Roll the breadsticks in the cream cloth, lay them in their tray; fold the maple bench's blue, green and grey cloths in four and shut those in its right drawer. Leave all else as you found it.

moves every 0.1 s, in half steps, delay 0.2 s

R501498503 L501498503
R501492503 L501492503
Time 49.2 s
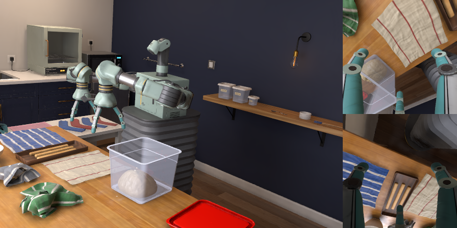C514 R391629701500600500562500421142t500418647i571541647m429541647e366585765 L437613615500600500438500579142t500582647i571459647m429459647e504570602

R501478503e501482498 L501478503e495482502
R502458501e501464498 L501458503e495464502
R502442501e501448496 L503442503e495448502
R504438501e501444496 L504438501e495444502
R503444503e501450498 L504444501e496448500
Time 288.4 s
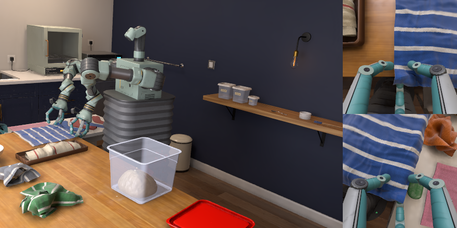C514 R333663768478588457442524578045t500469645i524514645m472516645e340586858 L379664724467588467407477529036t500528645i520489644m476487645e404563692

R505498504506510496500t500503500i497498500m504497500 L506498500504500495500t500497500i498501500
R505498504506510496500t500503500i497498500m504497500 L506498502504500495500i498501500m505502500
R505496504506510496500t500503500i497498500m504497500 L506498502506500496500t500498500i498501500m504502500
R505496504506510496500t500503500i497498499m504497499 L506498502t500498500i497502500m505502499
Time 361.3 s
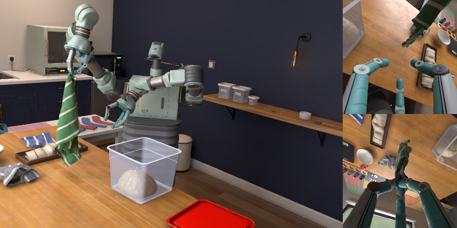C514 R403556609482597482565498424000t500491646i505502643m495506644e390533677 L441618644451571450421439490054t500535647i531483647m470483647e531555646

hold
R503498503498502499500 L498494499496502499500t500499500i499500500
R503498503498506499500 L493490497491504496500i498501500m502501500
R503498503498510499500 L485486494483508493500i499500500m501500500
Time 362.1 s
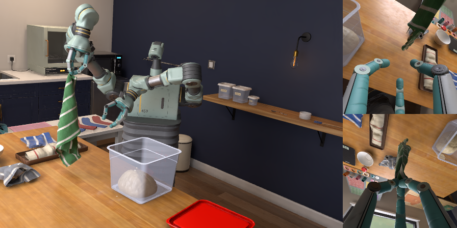C514 R403556609482597482559496419000t500491646i505502643m495506644e389534677 L438616642451567445419442501052t500534647i529483647m471483647e527552648

R503496503495520496500 L472476484468512487500i499501500
R503498503497520497500 L471476482467512485500t500495499i494503499m505503499
R503498503497520497500 L471478482467510485500t500499500i499500500m501500500
R503496503497520497500 L471480480468510483500t500499500
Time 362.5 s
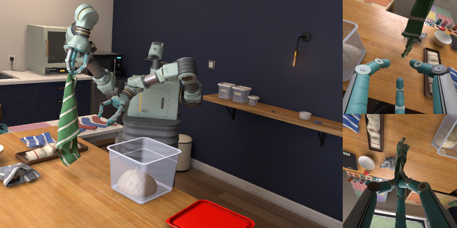C514 R403556609482597482549493413000t500491646i505502643m495506644e389534677 L433612639452561437415449515048t500532647i527485647m472484647e521547653

R503496503495522496500 L469482479467510480500i501499500m499500500e452474535
R503496503495522496500 L468484477464510477500e445476541
R503498503495520496500 L467484476464508477500e444482538
R503498503496516499500 L475488482472506483500e461500517
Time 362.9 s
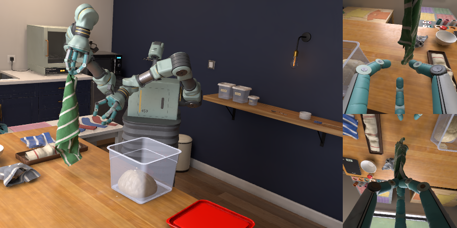C514 R403556609482597482538490408000t500491646i505502643m495506644e389534676 L428610634455554429412463528046t500531646i527484647m473485646e513543658

L487492490e484518492
L497496497493502495500e499530476
R506496502498506499500e507496498 L492494493488502491500t500496499i495503499m505502499
R504496501499512497500e508496501 L483490484480504486500t500499500i499500500m501500500
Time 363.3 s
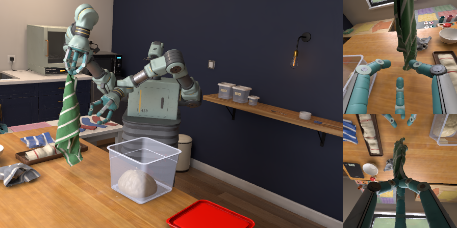C514 R403556610482597482532488406000t500491646i505502643m495506644e389534676 L424608632457549424410474534046t500531646i527484646m473485646e508543660

L479490487478504485500e470514505
Le485524490
R500498504498504499500 L494496498i501500500e499534476
R504498501498506499500 L494496493490502492500e493528484
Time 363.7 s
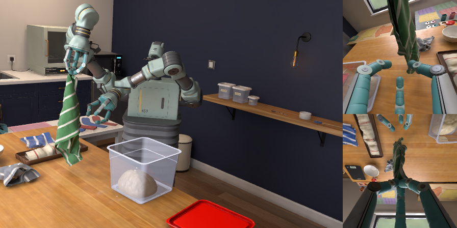C514 R403556609482597482527487404000t500491645i505502643m495506644e390533677 L422607629459545420409484538043t500530646i525485646m474485646e504545660

R506498500498510499500 L486492486484502487500e481522494
R506496502498510499500 L485492488484502487500e479524494
L490494494488502491500e489532485
Lt500499500i499500500m501500500e501538477
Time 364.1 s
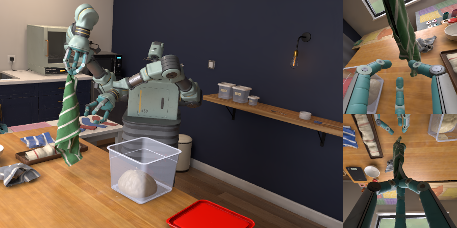C514 R403556609482597482523487404000t500491645i505502643m495506644e390533676 L420607627461542418409492540044t500530646i526485646m474485646e502549658

R502498505498502499500 L496496499495500496500t500497499i497502499m503502499
R503498503498504499500 L494494493490500494500t500499500i500500501m500500501
R504498501498506499500 L492494493490502492500
L494494498i501500501m499500501
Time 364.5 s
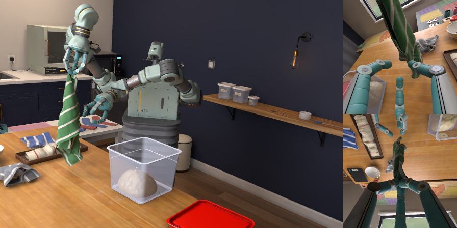C514 R403556609482597482521486403000t500491645i505502643m495506644e390534677 L419606626462540417409496540040t500528646i524486646m476486646e502553656

hold
R503496503 L501496503498500499500
hold
hold
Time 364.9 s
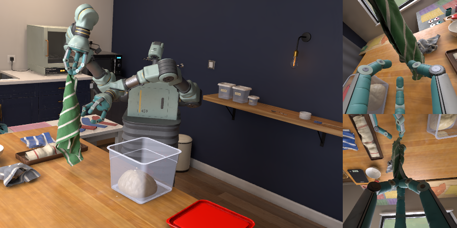C514 R403556609482597482519485403000t500491645i505502643m495506644e390534676 L418606626462539416409500541042t500529646i525486647m474486647e501552657

hold
hold
hold
hold
hold
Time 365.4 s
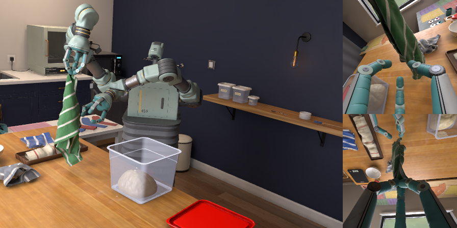C514 R403556609482597482519485403000t500491645i505502643m495506644e390534677 L418606626462538416409500541042t500529646i525486647m475486647e500552657

hold
hold
hold
hold
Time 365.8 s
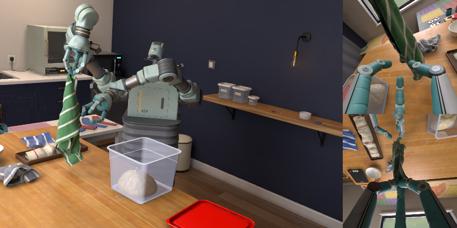C514 R403556609482597482519485403000t500491645i505502643m495506644e390534677 L418606626462538416409500541042t500529646i525486647m475486647e500552657

L499502497i499500499m501500499
L495508491503500499500i498501499m502501499
L487514484t500496499i494503498m506503498
L484516481505500498500t500498500i499500500m501500500
L483516478t500497499i497502499m503502499
L484516476t500501501i502499501m498499501
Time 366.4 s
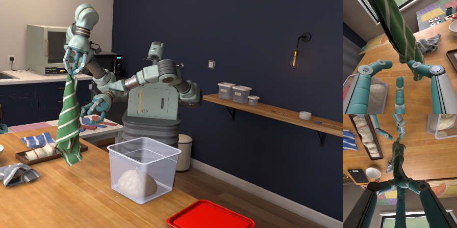C514 R403556609482597482519485403000t500491645i505502643m495506644e390534677 L416608624462539416409500541036t500527646i522487646m478487646e499555656

L485514477503500499500
L488510476e495532485
L493508476
L496508473
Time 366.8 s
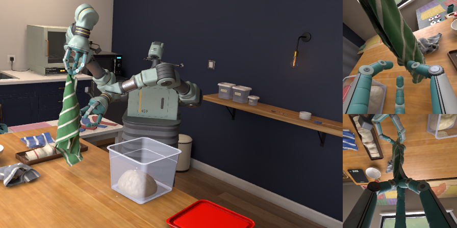C514 R403556609482597482519485403000t500491645i505502643m495506644e390534677 L413611620463541417409500541038t500527647i523487646m477487646e498559655

L498506471
L500506472
L501502477
L500502483
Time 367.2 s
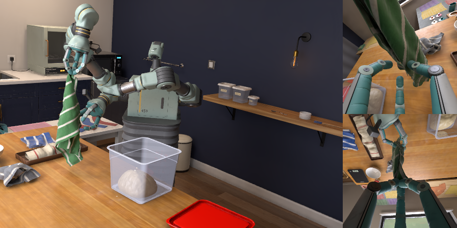C514 R403556609482597482519485403000t500491645i505502643m495506644e389534677 L412612615463542417409500541038t500527647i523487647m477487647e499562653

L501500492
hold
hold
hold
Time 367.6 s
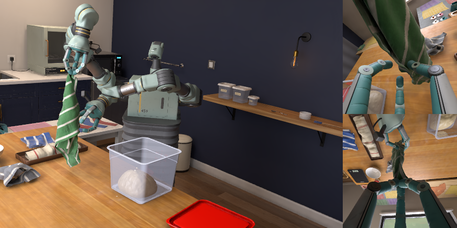C514 R403556609482597482519485403000t500491645i505502643m495506644e389534677 L412613612463542417409500541038t500527647i523487647m477487647e499563652

hold
hold
hold
hold
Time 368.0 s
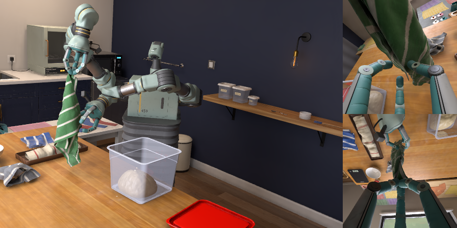C514 R403556609482597482519485403000t500491645i505502643m495506644e389534677 L412613612463542417409500541038t500527647i523487647m477487647e499563652

hold
hold
hold
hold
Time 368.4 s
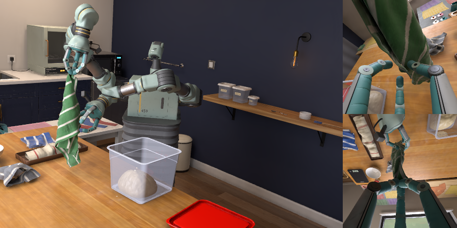C514 R403556609482597482519485403000t500491645i505502643m495506644e389534677 L412613612463542417409500541038t500527647i523487647m477487647e499563652

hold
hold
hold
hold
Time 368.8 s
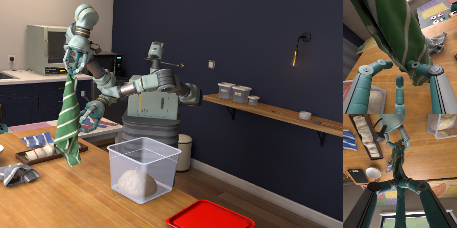C514 R403556609482597482519485403000t500491645i505502643m495506644e389534677 L412613612463542417409500541038t500527647i523487647m477487647e499563652

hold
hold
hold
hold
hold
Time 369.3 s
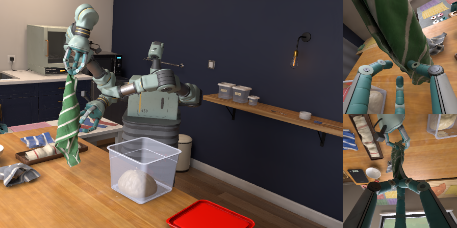C514 R403556609482597482519485403000t500491645i505502643m495506644e389534677 L412613612463542417409500541038t500527647i523487647m477487647e499563652

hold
Lt500498500i499501500m501501500
L502498505t500497499i497502499m503502499
L502498507t500493498i492504497m508504497
L501498509t500495500i496502500m504502500
Li498501501m502501501
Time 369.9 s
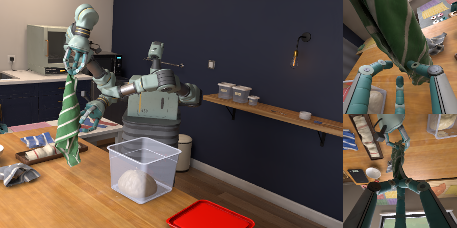C514 R403556609482597482519485403000t500491645i505502643m495506644e389534677 L412613612463542417409500541034t500525646i522488646m478488646e499563652

L502498507t500497501i499501502m501501502
Lt500498500i498501500m501501500
Lt500494498i493504497m507504497
Lt500499500i499501500m501501500
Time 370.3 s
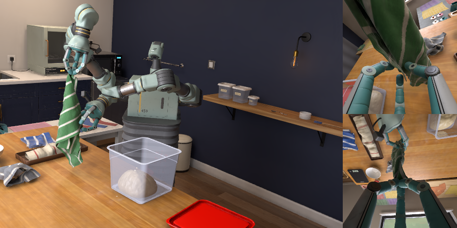C514 R403556609482597482519485403000t500491645i505502643m495506644e389534677 L412613613463542417409500541025t500520647i518490647m482490647e499563652

L501496503t500501501m500500501
hold
Lt500501500
Lt500496500i497501500m503501500
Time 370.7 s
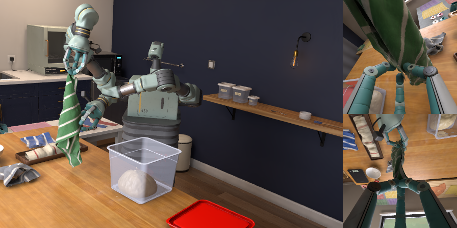C514 R403556609482597482519485403000t500491645i505502643m495506644e389534677 L412613613463542417409500541021t500518647i516491646m484491646e499563653

Lt500494500i496502500m505502500
Li496502500
Lt500495500i496503500m504503500
Lt500495500i496503500m504503500
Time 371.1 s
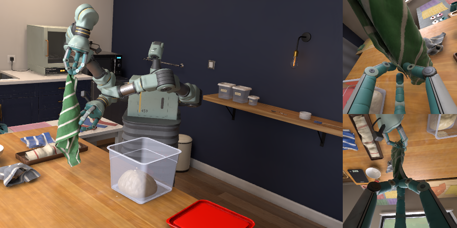C514 R403556609482597482519485403000t500491645i505502643m495506644e389534677 L412613613463542417409500541014t500514647i514492647m487492647e498563653

Lt500495500i495503500m505503500
Lt500494500i495502500m505503500
Lt500494499i495503499m505503499
Lt500493499i494504499m506504499
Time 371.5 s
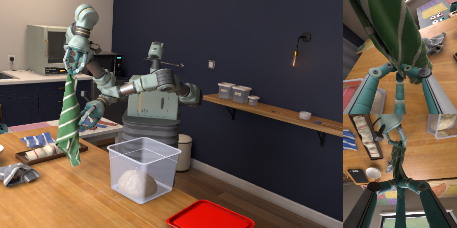C514 R403556609482597482519485403000t500491645i505502643m495506644e389534677 L412613613463542417409500541005t500510647i509495647m491494647e498563653

Lt500497498m507505498
Lt500494497i495504497m506504497
Lt500488495i489507494m512508493
Lt500484492i485509490m516510489
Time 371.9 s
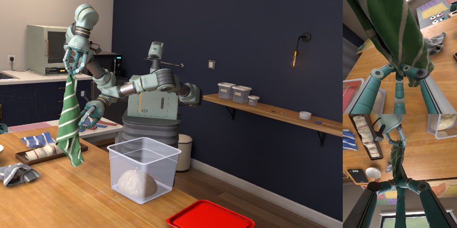C514 R403556609482597482519485403000t500491645i505502643m495506644e389534677 L412613613463542417409500541003t500510649i508495649m492494649e498563653

Lt500483492i483511489m518512488
hold
hold
Lt500484491
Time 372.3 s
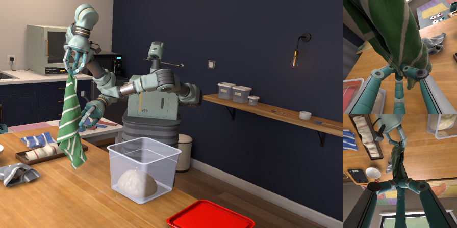C514 R403556609482597482519485403000t500491645i505502643m495506644e389534677 L412613613463542417409500541001t500508649i505494648m493493649e498563653

hold
hold
hold
hold
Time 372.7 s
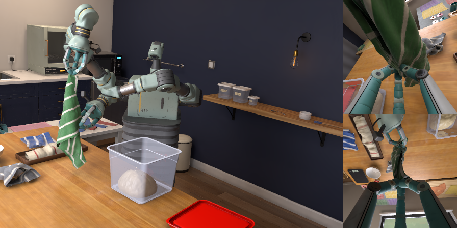C514 R403556609482597482519485403000t500491645i505502643m495506644e389534677 L412613613463542417409500541001t500508649i506494648m495493648e498563653

hold
hold
hold
hold
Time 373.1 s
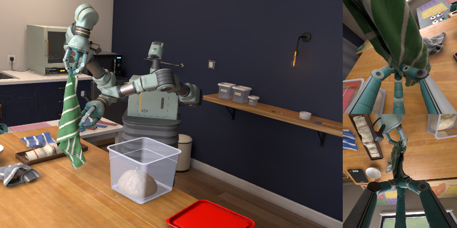C514 R403556609482597482519485403000t500491645i505502643m495506644e389534677 L412613613463542417409500541001t500508649i506494648m495493648e498563653

hold
hold
hold
hold
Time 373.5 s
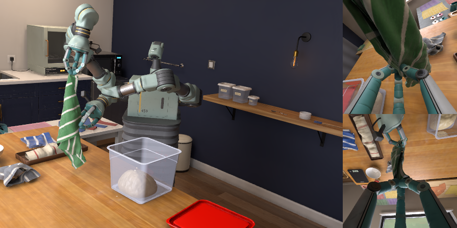C514 R403556609482597482519485403000t500491645i505502643m495506644e389534677 L412613613463542417409500541001t500508649i506494648m495493648e498563653

hold
hold
hold
R503498503502494501500t500511494i491495494m510491492 L504496506t500482490i483513488m517514487
R503498503503488503500i490495494m511491492 L508494507503500499500i483513487m518515486
